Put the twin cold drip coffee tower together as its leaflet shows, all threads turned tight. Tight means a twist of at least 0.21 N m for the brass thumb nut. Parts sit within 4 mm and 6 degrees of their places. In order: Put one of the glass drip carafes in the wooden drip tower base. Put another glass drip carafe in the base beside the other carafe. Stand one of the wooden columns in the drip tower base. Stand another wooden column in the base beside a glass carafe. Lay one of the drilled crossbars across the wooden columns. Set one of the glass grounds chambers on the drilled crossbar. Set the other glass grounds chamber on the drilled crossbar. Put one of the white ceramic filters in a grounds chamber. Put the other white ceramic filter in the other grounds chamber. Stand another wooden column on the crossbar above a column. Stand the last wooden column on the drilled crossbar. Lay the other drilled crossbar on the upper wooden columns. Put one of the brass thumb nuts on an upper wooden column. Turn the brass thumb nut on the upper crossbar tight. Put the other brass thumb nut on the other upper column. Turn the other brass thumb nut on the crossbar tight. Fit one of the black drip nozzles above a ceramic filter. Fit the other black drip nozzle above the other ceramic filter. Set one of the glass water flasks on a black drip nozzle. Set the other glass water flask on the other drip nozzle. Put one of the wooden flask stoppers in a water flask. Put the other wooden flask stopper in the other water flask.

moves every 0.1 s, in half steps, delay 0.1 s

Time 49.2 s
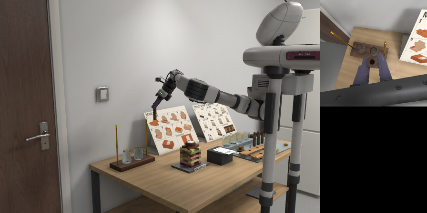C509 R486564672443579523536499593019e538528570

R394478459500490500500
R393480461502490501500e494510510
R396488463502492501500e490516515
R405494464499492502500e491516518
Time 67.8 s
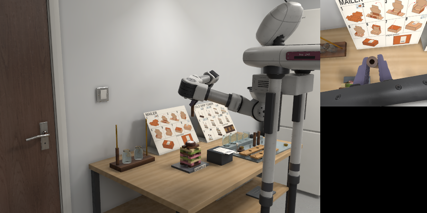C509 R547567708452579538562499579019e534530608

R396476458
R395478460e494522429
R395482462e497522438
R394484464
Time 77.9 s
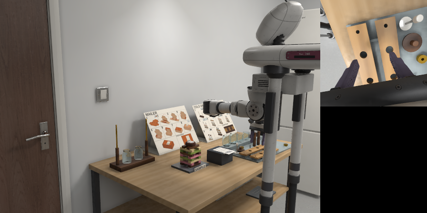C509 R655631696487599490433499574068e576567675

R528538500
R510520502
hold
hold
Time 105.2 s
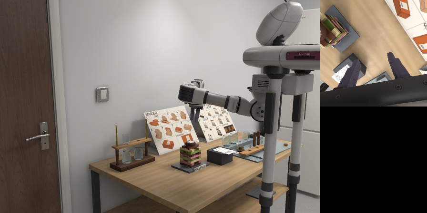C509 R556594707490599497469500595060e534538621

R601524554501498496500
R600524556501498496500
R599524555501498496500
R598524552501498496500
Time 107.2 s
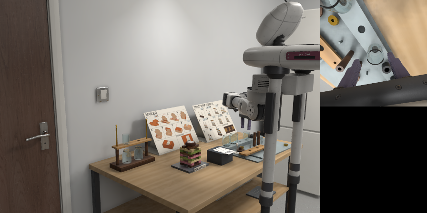C509 R655622763500600499463501593060e606557686

hold
hold
hold
R500514500
R500530500
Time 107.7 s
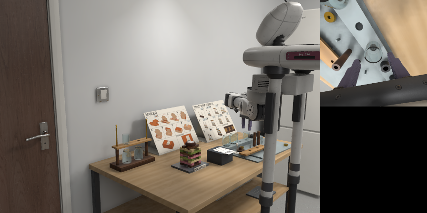C509 R656623764500600499463501593060e609558687

R500546500
R500550500501500498460
R501542498501500498460
R500528500500500500460
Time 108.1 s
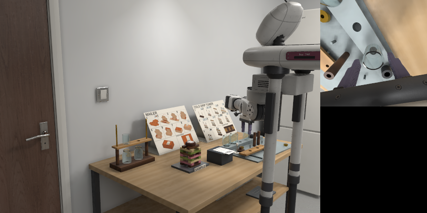C509 R656632764501600500463501593060e609562687

R500514500500500500460
R500508500500500500490
R500508500500500500490
R500508500500500500490
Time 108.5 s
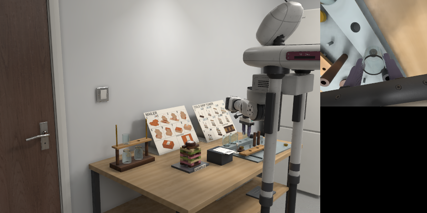C509 R656634764501600500463501593044e610563687

hold
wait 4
R500494500
R500482500
R497470501
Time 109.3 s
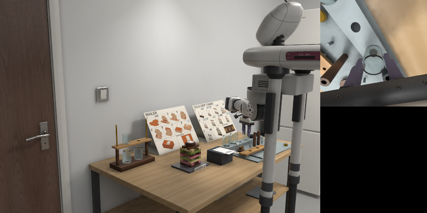C509 R656634764501600500463501593044e610563687

R496464499
R486460492
R469456485
R448448475
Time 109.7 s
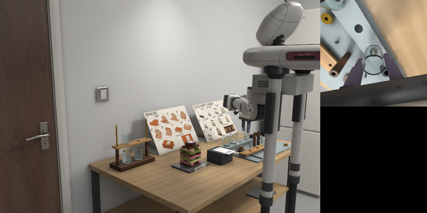C509 R654626763501600500463500593044e607559686

R430440465
R417438460
R415440459
R414442457
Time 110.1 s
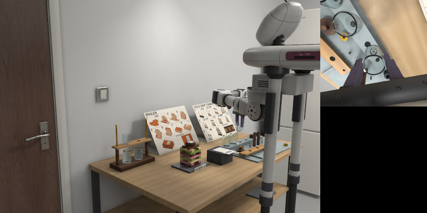C509 R639614755501600501463500593044e589552682

R412446456
R410448455
R410450455e424478448
R408454456e427482445
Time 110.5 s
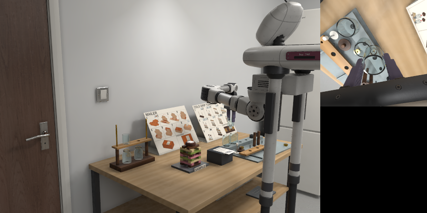C509 R621602746501600501463500593044e571545672

R407458454e431486442
R407462454e435482437
R405466451
R404470450
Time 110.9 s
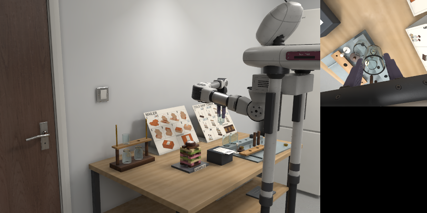C509 R601593736501600501463500593044e556542659

R404474450
R404478448
R405480447
R405480447
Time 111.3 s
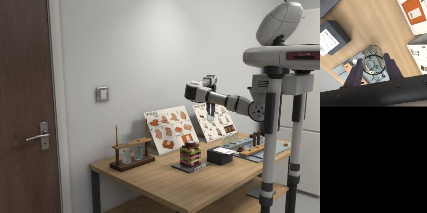C509 R581588725501600501463500593044e544539644

R406480445
R407480443
R407480441
R410478440
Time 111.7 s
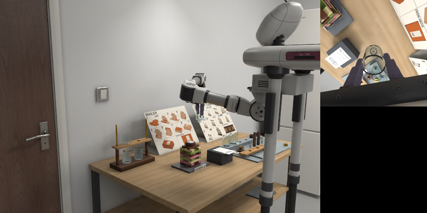C509 R561584712501600501463500593044e537538628

R411478438
R411476438
R411476438
R409480437
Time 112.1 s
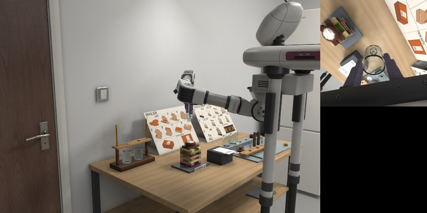C509 R542579699501600501463500593044e533537612

R408484439e498480435
R407488443e502478442
R404492444e501492449
R401500447e499506459
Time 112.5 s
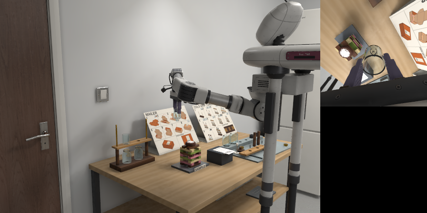C509 R523576686501600501463500593044e532534598

R401508451
R401516456
R400522460
R398528465
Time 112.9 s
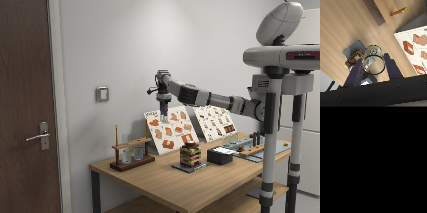C509 R502578675502600501463500593044e532536592

R400534470
R401542477
R402548480
R408550489
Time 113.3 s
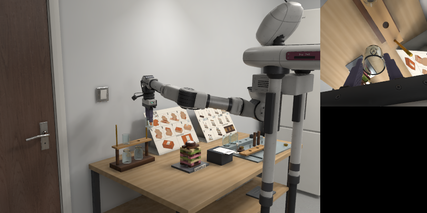C509 R481586669502600501463500593044e531540594

R417552497
R443542507
R470530511
R487514510
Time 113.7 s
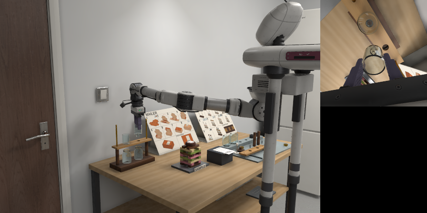C509 R466596668502600501463500593044e530546605

hold
hold
hold
R502502512
R503504525
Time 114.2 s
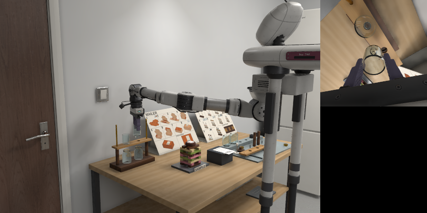C509 R465597669502600501463500593044e530547607

R505510541
R505516545
R504522532
R501524513
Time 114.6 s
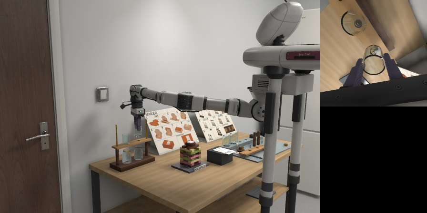C509 R466600676502600501463500593044e532548615

R499520502502500501500
R500514500
R500512500
R500514500
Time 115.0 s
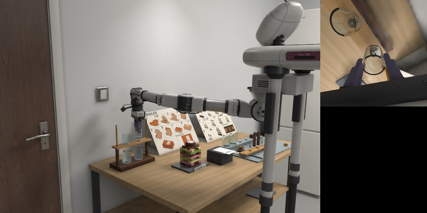C509 R466604678502600501463500593044e532550615

R500518500
R500518500
R500516500
R501512498
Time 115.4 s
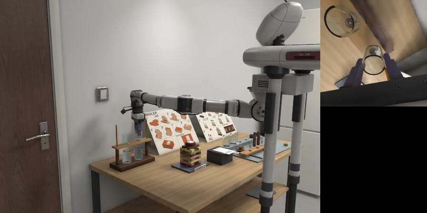C509 R466608678502600501463500593044e531552615

hold
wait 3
R500502500500500500513
hold
hold
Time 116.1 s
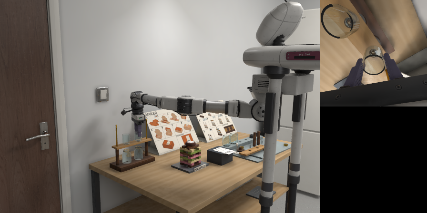C509 R466609678501600501463499593044e531553615

hold
hold
hold
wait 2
R500484500
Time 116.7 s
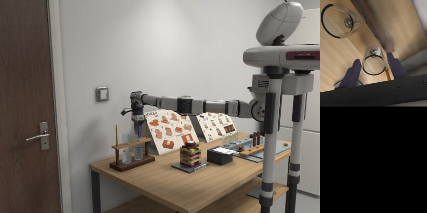C509 R466609678501600501463499593057e531553615

R500468500
R500454500
R502448501
R506452496
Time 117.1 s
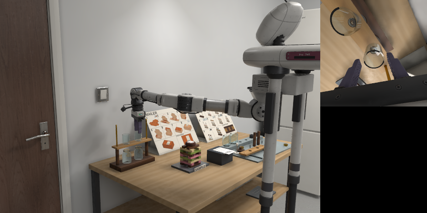C509 R466602678501600501463499593057e531550615

R517458490
R542458480
R570452476
R593462479
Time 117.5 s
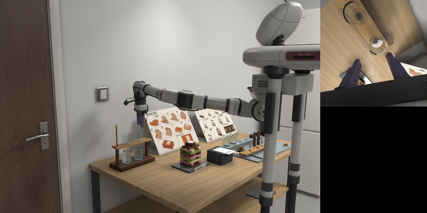C509 R472592675501600501463499593057e531545609

R606480489
R612500500
R612512506498502499471
R612520511497506501500
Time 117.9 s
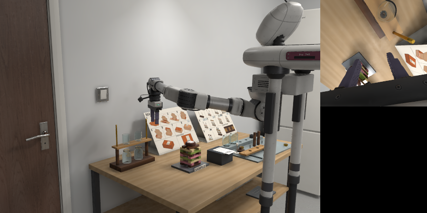C509 R494589673500600501463499593057e531541592

R611524514499506504500
R610530516499506504500
R608532520499506504500
R606534521499506502500
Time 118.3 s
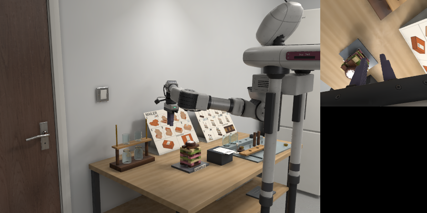C509 R517594677496600500467499594028e531542587

R605532523499506502500
R606530526499506504500e497510535
R605528527499506504500
R605528527499506504500
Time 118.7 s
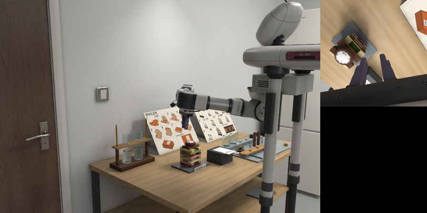C509 R539600682493600499471499596028e531543592

R605526527499506504500
R605526527499506504500
R604526527499506504500
R604526527499506504500
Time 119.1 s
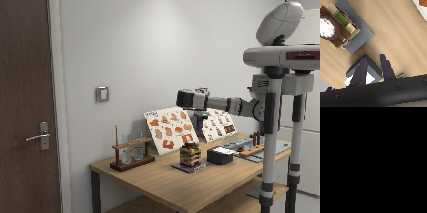C509 R561606688490599498475499597028e531543605

R604526527499506504500
R605528527500506504500
R605528527500506504500e529514594
R604528527499506504500e536518597
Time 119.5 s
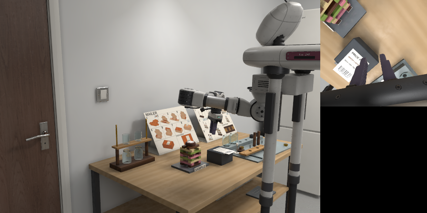C509 R583612695486599498480499598028e534544623

R604528527499506504500
R605528527500506504500
R604528527500506504500
R598530524500506504500
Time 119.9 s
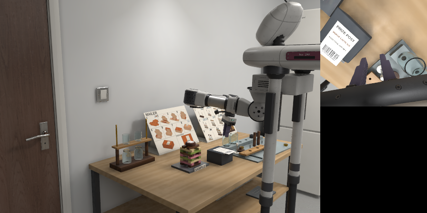C509 R606618701482598498484499599028e543547644

R590530523499506504500
R567524516499506502500
R541518510
R517508505
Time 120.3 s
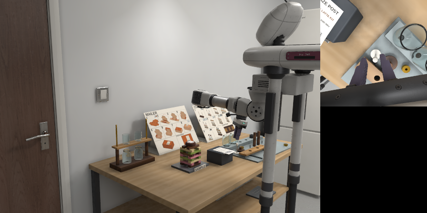C509 R622623705480598498488500599028e556550661

R506502502
hold
hold
R500510500
R499522497
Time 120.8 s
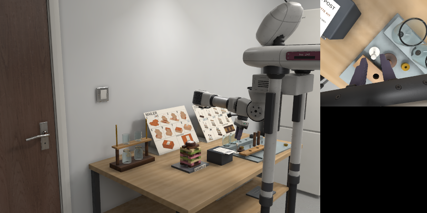C509 R624624706480598498488500599028e558551662

R499534497
R500540500499500502472
R500534500
R500522500500500500500
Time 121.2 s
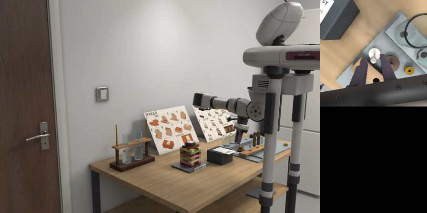C509 R624632705479598498488500599028e558554663

R500510500
hold
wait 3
R499496502
R497486501
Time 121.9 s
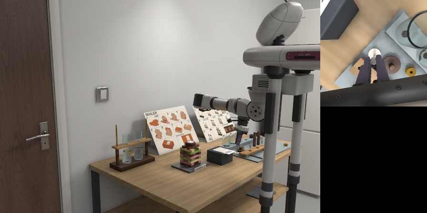C509 R624633705479598498488500599012e558555663

R490474498
R480464496
R460450492e468476468
R439438491e457470452
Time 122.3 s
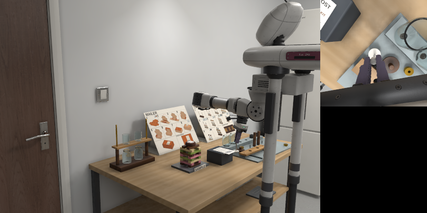C509 R622628705480598498488500599012e557552662

R425430487
R418428484
R415430485
R414434485
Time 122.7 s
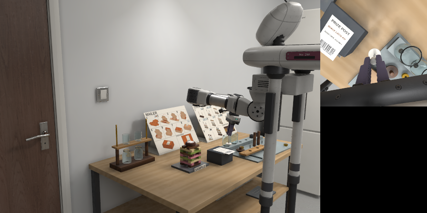C509 R607614702480598498488499599012e547545649

R411438486
R409440485
R407446484
R405450485
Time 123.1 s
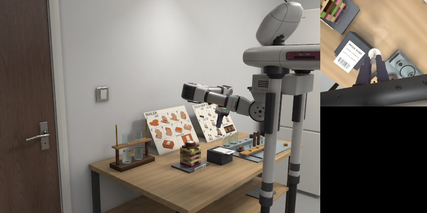C509 R588601699480598498488500599012e539537633

R401456484
R399460483e481494430
R396466484
R395472483
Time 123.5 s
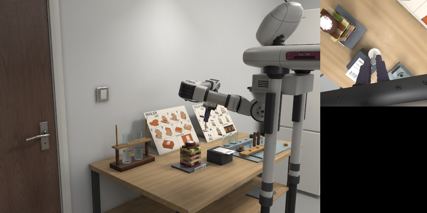C509 R567591695480598498488500599012e534534617

R393478483
R393482483
R393486483
R393488481
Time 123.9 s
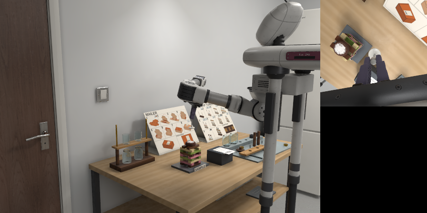C509 R545586691480598498488500599012e532534605

R392490480
R391492482
R393492483
R393494481
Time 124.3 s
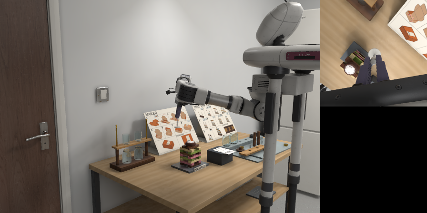C509 R522584686480598498488500599012e532535597

R393494481501500503500
R391494482
R391492482
R393492483
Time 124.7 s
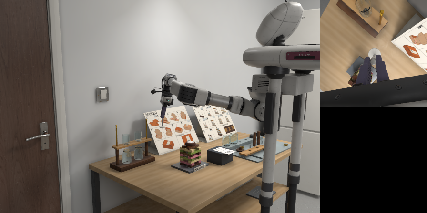C509 R499582682480598498488500599012e532536595

R393492483
R392492484
R398492485
R409494485
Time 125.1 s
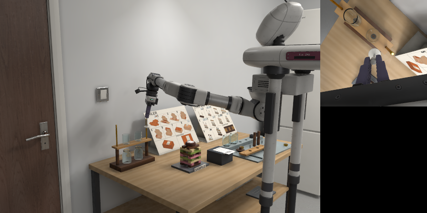C509 R476581677480598498488500599012e532537600

R433498484
R458502485
R481502493
hold
